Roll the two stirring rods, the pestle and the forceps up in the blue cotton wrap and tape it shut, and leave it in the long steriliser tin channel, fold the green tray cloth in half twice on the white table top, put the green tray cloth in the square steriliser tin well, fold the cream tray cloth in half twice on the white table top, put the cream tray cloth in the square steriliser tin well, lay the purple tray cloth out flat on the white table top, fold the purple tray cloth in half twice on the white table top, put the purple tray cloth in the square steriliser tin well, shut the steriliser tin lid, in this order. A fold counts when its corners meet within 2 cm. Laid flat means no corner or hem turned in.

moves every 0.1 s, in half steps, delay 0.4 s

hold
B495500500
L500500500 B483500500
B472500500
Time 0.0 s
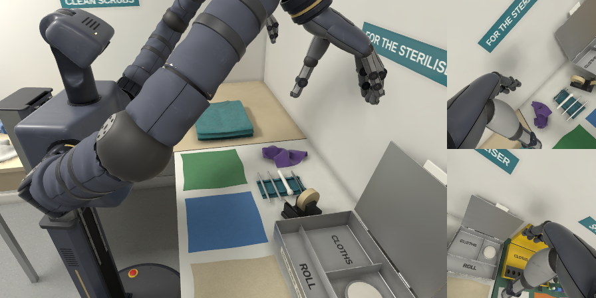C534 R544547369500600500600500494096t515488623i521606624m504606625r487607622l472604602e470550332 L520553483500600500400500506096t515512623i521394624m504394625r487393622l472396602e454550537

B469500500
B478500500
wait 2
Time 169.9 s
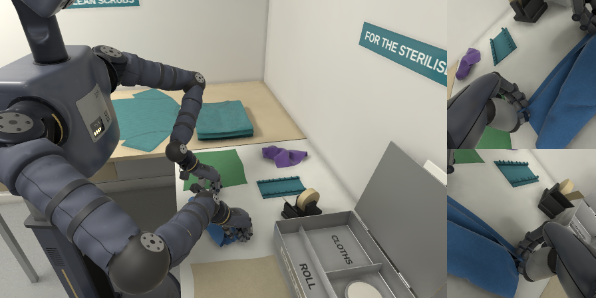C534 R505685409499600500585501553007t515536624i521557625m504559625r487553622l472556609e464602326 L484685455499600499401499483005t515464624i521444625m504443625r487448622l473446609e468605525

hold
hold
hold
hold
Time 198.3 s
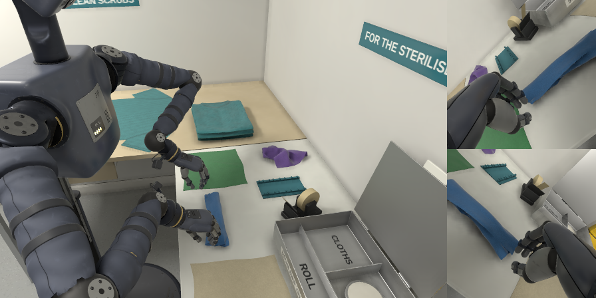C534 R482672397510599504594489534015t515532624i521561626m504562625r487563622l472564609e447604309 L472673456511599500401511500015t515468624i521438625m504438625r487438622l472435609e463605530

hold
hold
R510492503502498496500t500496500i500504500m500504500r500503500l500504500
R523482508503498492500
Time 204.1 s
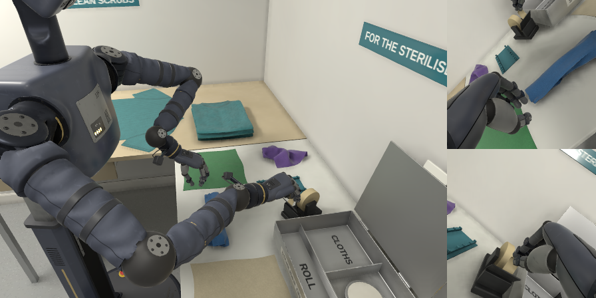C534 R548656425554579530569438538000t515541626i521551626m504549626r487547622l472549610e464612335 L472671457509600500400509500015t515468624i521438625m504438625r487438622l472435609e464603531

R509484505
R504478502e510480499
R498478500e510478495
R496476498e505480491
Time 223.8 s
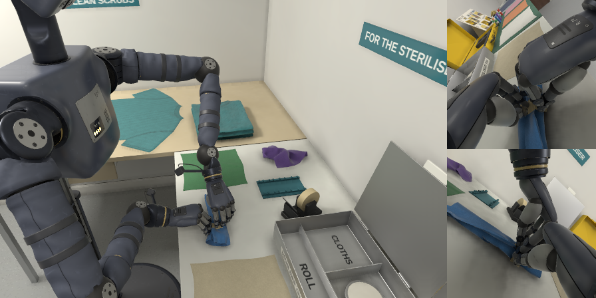C534 R482683417554584510582445514000t514542626i521550625m504547625r487547622l472549610e434637329 L491681418505599487466514593000t514455623i521447625m504449624r487453622l472451610e482587510

hold
hold
hold
hold
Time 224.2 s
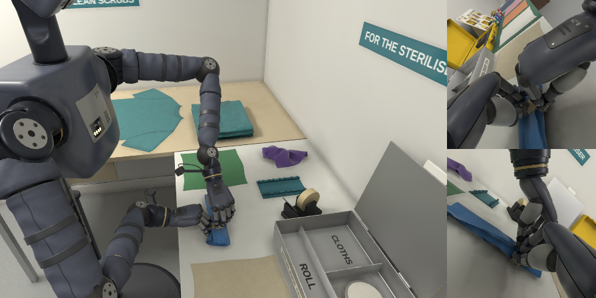C534 R482683417554584510583445514000t514542626i521550625m504547625r487547622l472549610e434637329 L491681418505599487466514593000t514455623i521447625m504449624r487453622l472451610e482587510

hold
hold
hold
hold
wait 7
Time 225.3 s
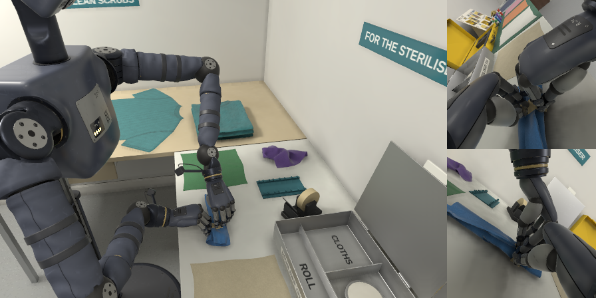C534 R482683417554584510583445514000t514542626i521550625m504547625r487547622l472549610e434637329 L491681418505599487466514593000t514455623i521447625m504449624r487453622l472451610e482587510

R502494500 L498496500
R500486498 L498488500
R498480498e508492495 L500482500
R496478498 L500478502
R494480501 L498478502
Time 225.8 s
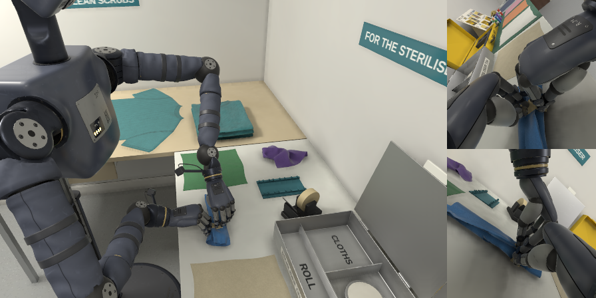C534 R482683417554584510583445514000t514542626i521550625m504547625r487547622l472549610e434637329 L491681418505599487466514593000t514455623i521447625m504449624r487453622l472451610e482587510

R496484500 L498482500
R498490500 L500490500r500497500l500498500
Rt501501499i500501500m500503500r500504500l500504500 Ll500496500
Lt501499500i500503500m500500501
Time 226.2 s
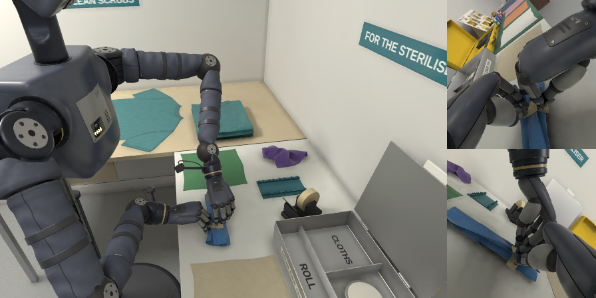C534 R482679416554584510583445514000t514542626i521550625m504548626r487547622l472549610e435636328 L491678418505599487466514593000t514455623i521447625m504449624r487453622l472451610e482583510

Rt501500498
Ri500501500 Li500503499
Rt501503498 Lm500501499
Rt501505498i500502500m500499499
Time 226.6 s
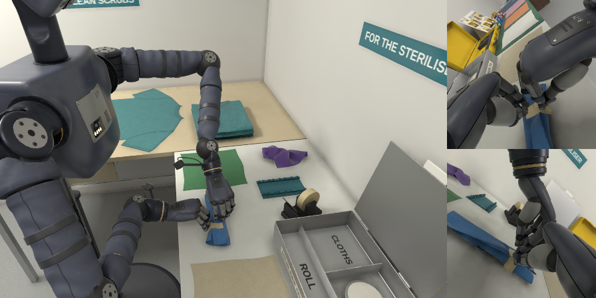C534 R481677416554584510583445514000t514542626i521550625m504548626r487548622l472550610e435636328 L491675419505599487466514593000t514455623i521447625m504449624r487451622l472449609e483581511

R500498500t501503499i501505501m500502500r500502500l499502500 L498498504500498500500t501499499i500502499m500500499r500498500l500499500
R500496502498500502500t501486503i502518504m499516503r500512502l497515502 L496494519500494500500t501507501i500495501m500493501r500492500l499493500
R500492504498500504500t501464502i503541503m499535503r499533503l498535500 L492488537500488500500t501517501i500486501m500485502r500487500l499488500
R503488506499500506500t501456499i501547500m500544499r499543500l500540496 L488480556500482500500t501521501i501483501m500483501r500485500l500482500
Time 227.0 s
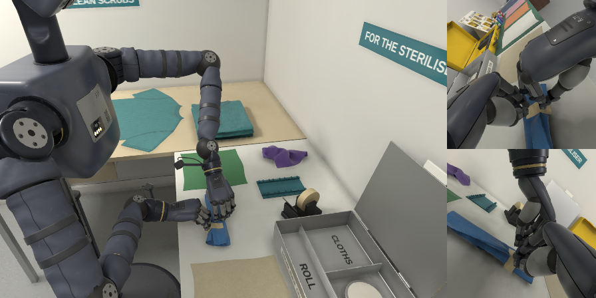C534 R481677416554584510583445514000t514539625i521548625m504550626r487551622l472553610e435636328 L491675419505599487466514593000t514456624i521447626m504449625r487450622l472447610e483581510

R503484506499500506500i498533498m501534497r501532498l503529494 L483476570500476500500i500486499m500487500e461492570
R507482505499500506500i499522496m501520496l502513495 L478476579500474500500i500493498r500490500l501491500e452486579
R511482505499500508500i498520495m500506499r501508498l501506497 L474476583500474500500r500494500e435500587
R507484505499500510500m500501500 L482474582500472500500i500500499e419510593
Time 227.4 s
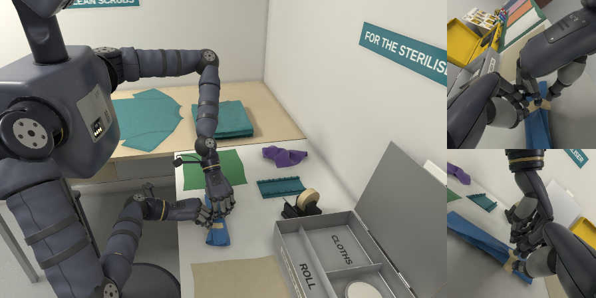C534 R481676416552585509584447514023t514527627i523563629m503565628r487564624l469569612e435636328 L490674423505599487462514591005t515462624i521442626m504442626r487443622l471441610e480581515

R505484506497500510500i500508497 L482476580502472502500i500502501e416512581
R507484507497500512500r500501500 L484480576502472502500i500502501e418508567
R509488507497502514500 L487484568502472502500e425506554
R509490509498500516500 L488488562502472504500e436500541
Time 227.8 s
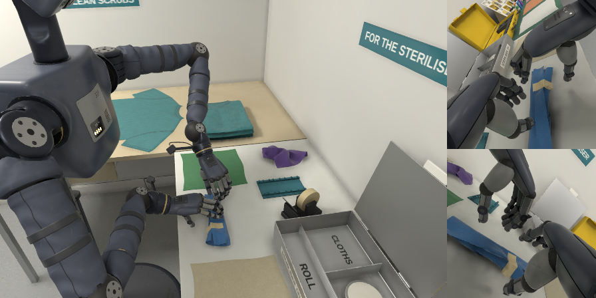C534 R482673418547588509586452515087t515495624i521594628m504600625r488597622l472596607e437635329 L487668440508599488445515582034t515477625i521427625m504429626r487429622l472427610e469580533

R509492509496500517500 L490492557502470504500e447494532
R511492509496500517500 L492492555502470504500
R511492511498500516500 L492492555502472504500
R511492511498500516500 L492494555502472504500
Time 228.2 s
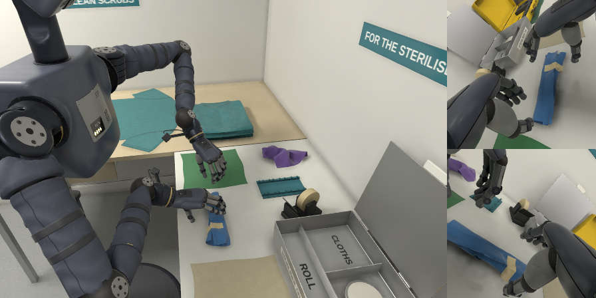C534 R483670419539592507591461515090t515494624i521598627m504599625r487600622l472597606e441634330 L484663457510599491428513568034t515478625i521428626m504429626r487428622l472427610e451582549

R511492509496500519500 L490492555502472504500
R511492509496500519500 L492492555502470504500
R511494509498500516500 L491494553502472504500
R511494507497500514500 L491494551502474504500
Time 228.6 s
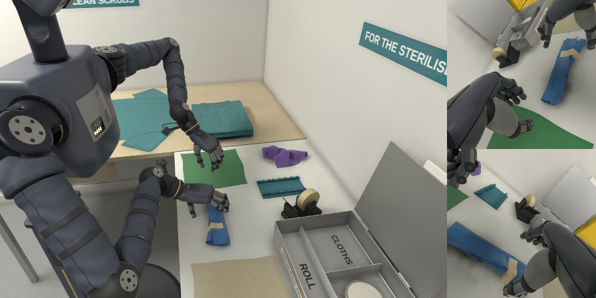C534 R485669421526596505595473516090t515494624i521598627m504599625r487600622l472597606e445632334 L482661469508599494414510551034t515478625i521429626m504429626r487428622l472427610e439580555

R509494507497500512500 L492494543502478502500
R507496505499500510500 L495496531500484502500
R502496504499500506500 L498498518500490502500
L499498508
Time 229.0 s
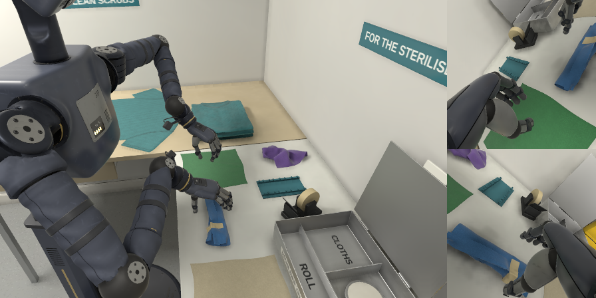C534 R487667423513599502598487517090t515494624i521598627m504599625r487600622l472597606e449631337 L480660482507600497405507531034t515478625i521429626m504429626r487428622l472427610e428578560

hold
hold
R502512502500500502500t500504501i500504499m500498500r500498500l500497502e506498501
R505524506501500506500t500507501i500496499m500489500r500490500l500494502
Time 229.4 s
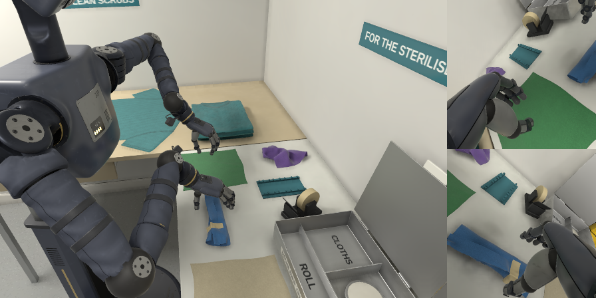C534 R488666425506600501598494517090t515494624i521598627m504599625r487600622l472597606e452630339 L479659489505600499402505518034t515478625i521429626m504429626r487428622l472427610e422577561

R505530508499500506500i500494499r500489500l500495502
R505532508499500506500t500504500i500492499m500495500r500496500l500497501
R503532508499500506500t500503500i500499499m500498500r500497500
R503530506501500506500i500496500m500499500
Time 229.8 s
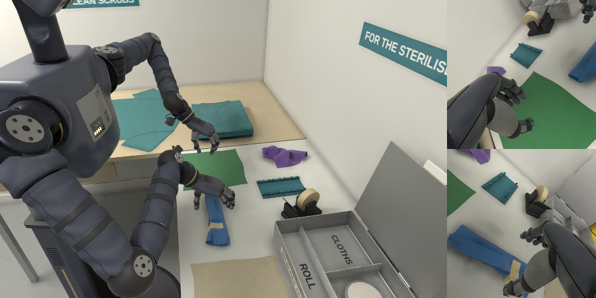C534 R488667425505600501598495517089t515495624i521598627m504599625r487600622l472597606e452630340 L478659489505600499402505518034t515478625i521429626m504429626r487428622l472427610e421577561

R502530504500500504500t500503500i500497500
R502528502
R500524502500500502500t500503500
R500524500i500498500m500498500
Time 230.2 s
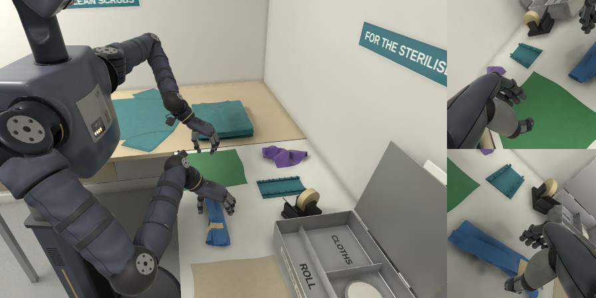C534 R489674426500600500599500517074t515501625i521591625m504590625r487591622l472591608e452631342 L479659489505600499402505518034t515478625i521429626m504429626r487428622l472427610e421577561

R500522500i500500499m500499500
R500518500t500502500i500498500m500499500
R500510500t500500499i500501500m500501500
R500504500
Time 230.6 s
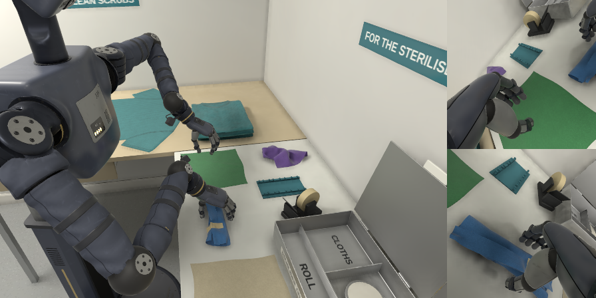C534 R490680427497600500598503517069t515504625i521588625m504589625r487589622l472591608e451633343 L479659489505600499402505518034t515478625i521429626m504429626r487428622l472427610e421577561

Rt500499500e506494501
hold
hold
Rt500505500i500496500m500496500r500496500l500493501
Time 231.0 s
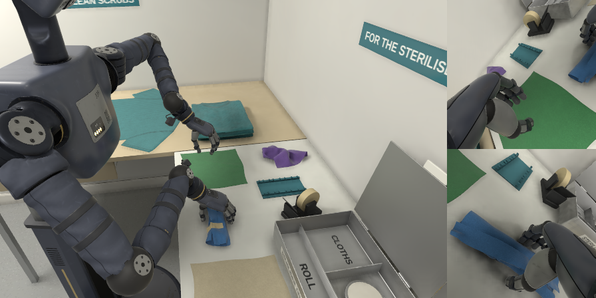C534 R490684427497600500598503517066t515506625i521587625m504588625r487589622l472591608e449634343 L479659489505600499402505518034t515478625i521429626m504429626r487428622l472427610e421577561

Rt500504500i500495500m500495500r500495500l500492501
Rt500504500i500495500r500495500
Rt500504500i500495500m500495500r500495500l500495500
Rt500504500i500495500m500495500r500495500l500496500
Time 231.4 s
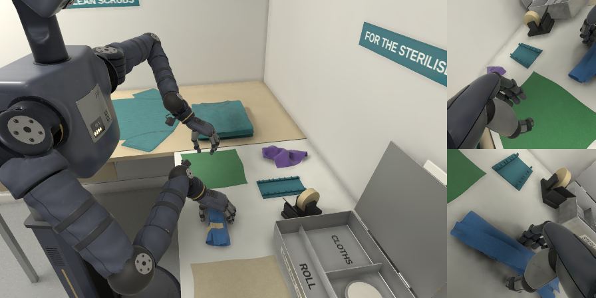C534 R490684427497600500598503517068t515505625i521588625m504588625r487589622l472591608e450633343 L479659489505600499402505518034t515478625i521429626m504429626r487428622l472427610e421577561

Rt500504500i500495500m500495500r500495500l500496500
Rt500504500i500495500m500495500r500495500l500496500
Rt500504500i500495500m500495500r500495500l500496500
Rt500504500i500495500m500495500r500495500l500496500
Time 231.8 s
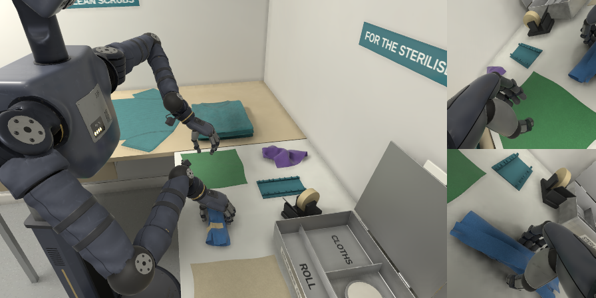C534 R490684427497600500598503517058t515510625i521582625m504583625r488583622l472582609e450633343 L479659489505600499402505518034t515478625i521429626m504429626r487428622l472427610e421577561

Rt500504500i500495500m500495500r500495500l500496500
Rt500504500i500495500m500495500r500495500l500495500
Rt500505500i500495500m500495500r500495500l500495500
Rt500505500i500495500m500495500r500495500l500495500
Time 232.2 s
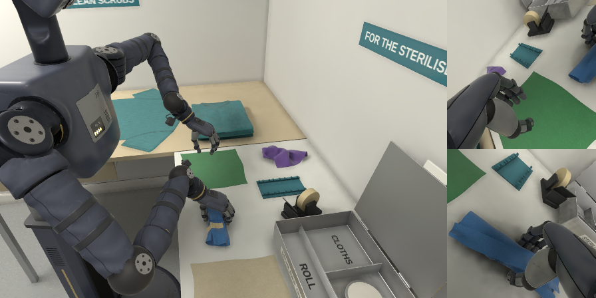C534 R490684427497600500598503517047t515515625i521577625m504577625r488577622l472577609e450633343 L479659489505600499402505518034t515478625i521429626m504429626r487428622l472427610e421577561

Rt500506500i500494500m500495500r500494500l500495500
Rt500507500i500494500m500494500r500494500l500495500
Rt500507500i500493500m500494500r500494500l500494500
Rt500508499i500493499m500494499r500494500l501494500
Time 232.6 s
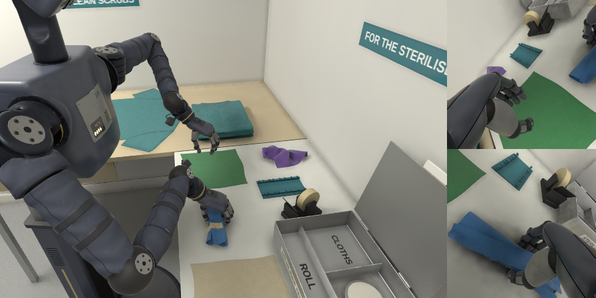C534 R490684427497600500598503517041t515517625i521573626m504572625r488571622l472571609e450633343 L479659489505600499402505518034t515478625i521429626m504429626r487428622l472427610e421577561

Rt500508499i500493499m500494499r500494500l501494500
Ri500492499m500494499r500494500l500494500
Rt500507500m500495500r500494499l500494500
Rt500503500i500493500m500495500r500493499l500494500
